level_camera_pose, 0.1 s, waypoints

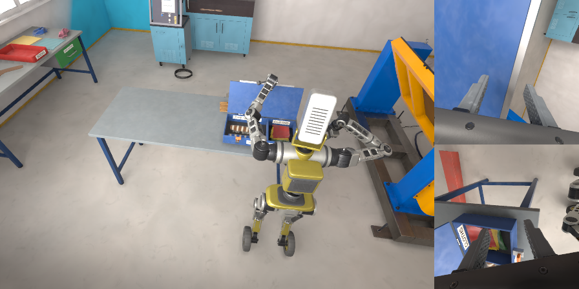R 761 1133 1161, -9 94 33, 3 34 -94, 52. L 413 1008 1566, 11 67 73, 10 -74 66, 55. Base. Camera 1386, 2 73 68, 100 -2 0
R690783540491594533503534406052 L603752641511567573510426566055 B500500500

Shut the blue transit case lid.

L604755645511567573510426567055
